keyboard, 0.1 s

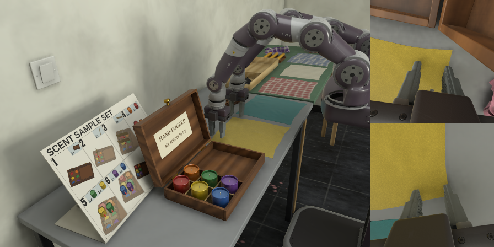R 203 613 1301, 0 100 0, -86 0 52, 37. L 96 614 1117, 0 100 0, -85 0 52, 36. Base. Camera 650, -3 45 89, 100 6 0

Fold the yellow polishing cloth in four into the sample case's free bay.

R> f1 L> f1
